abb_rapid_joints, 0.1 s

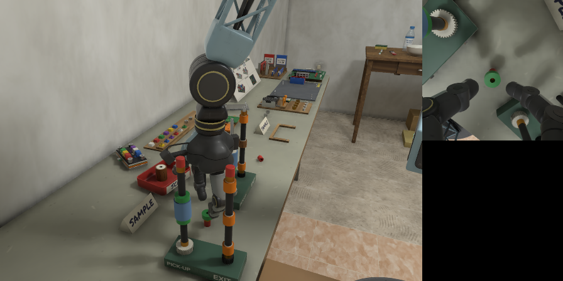R joints -44 39 -5 117 1 23 70, 516 362 73, 5 -2 -100, 86 -51 6, 38, tips 0 -32 176, 30 123 158, 0 29 178, -30 124 157. Torso joints 528. Camera 180 830 499, 51 -74 -43, -82 -57 0
MoveAbsJ [-44.3,38.6,-5.4,117.0,1.1,23.0,69.6], vmax, fine, tool0;
g_MoveTo 37.9;
Set_thumb [0.0,-31.9,175.7];
Set_index [30.3,123.2,158.3];
Set_middle [0.0,29.3,178.1];
Set_ring [-30.3,124.5,157.1];
Set_torso [527.8];

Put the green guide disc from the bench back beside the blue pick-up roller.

MoveAbsJ [-44.3,38.9,-5.4,117.1,1.1,22.7,69.6], vmax, fine, tool0;
g_MoveTo 38.0;
Set_thumb [0.0,-31.8,176.3];
Set_index [30.3,125.9,155.8];
Set_middle [0.0,29.2,178.1];
Set_ring [-30.3,125.2,156.7];
